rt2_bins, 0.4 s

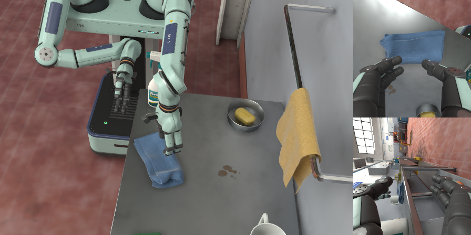R 536 56 876, 98 -1 -21, -21 0 -98, 96, tips 0 -60 177, 15 59 178, -15 59 178. L 801 277 994, 2 0 -100, -88 -47 -2, 47, tips 0 36 177, 15 -34 178, -15 -33 178. Camera 1562 323 2033, -64 -2 -77, -8 100 5

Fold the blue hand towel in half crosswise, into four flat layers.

0 128 128 128 128 128 128 93 128 128 128 128 128 128 128 128 128 142 124 113 123 114 125 216 128 121 127 128 135 127 128 135 127
